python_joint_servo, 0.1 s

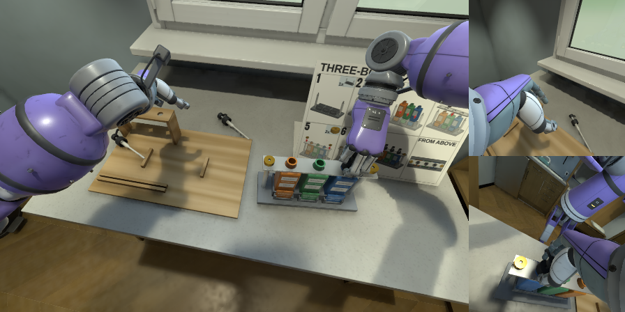R joints 112 45 -108 79 121 -96 -133, 436 -250 164, 0 0 -100, -96 28 0, 31, tips 15 24 125, 23 70 126, 6 70 125, -10 40 66. L joints 58 43 -39 126 17 -87 108, 540 156 244, 44 -45 -78, -71 -70 0, 26, tips 15 -18 125, 15 -75 125, 6 -43 74, -10 -40 66. Torso joints 456. Base. Head 3 54. Camera 148 4 572, 58 3 -81, 5 -100 0
right.servo_j([1.955, 0.783, -1.885, 1.381, 2.107, -1.683, -2.316])
right.gripper.move(0.031)
right.move_thumb(0.015, 0.024, 0.125)
right.move_index(0.023, 0.070, 0.126)
right.move_middle(0.006, 0.070, 0.125)
right.move_ring(-0.010, 0.040, 0.066)
left.servo_j([1.010, 0.759, -0.689, 2.201, 0.292, -1.515, 1.884])
left.gripper.move(0.026)
left.move_thumb(0.015, -0.018, 0.125)
left.move_index(0.015, -0.075, 0.125)
left.move_middle(0.006, -0.043, 0.074)
left.move_ring(-0.010, -0.040, 0.066)
torso.move(0.456)
base.move(0.000, 0.000, 0.000)
head.move(0.051, 0.948)

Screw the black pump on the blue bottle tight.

right.gripper.move(0.024)
right.move_thumb(0.015, 0.026, 0.125)
right.move_index(0.023, 0.064, 0.126)
right.move_middle(0.006, 0.065, 0.125)
right.move_ring(-0.010, 0.041, 0.066)
left.gripper.move(0.027)
head.move(0.049, 0.946)
